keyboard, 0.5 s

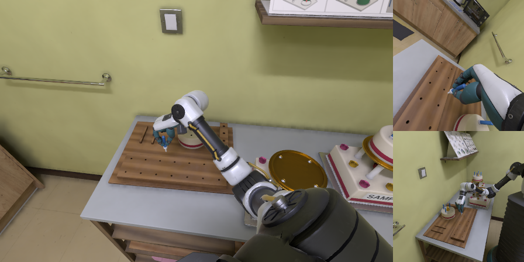R -123 543 499, -7 100 1, -98 -7 18, 2, tips 15 38 124, 23 53 125, 6 57 125, -10 41 57, -21 41 52. Base. Head -41 44. Camera 717, 0 70 72, 100 0 0

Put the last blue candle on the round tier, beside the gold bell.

> d61 f6 w81 e10 x2 middle 0 -1 -1 ring 0 2 -2
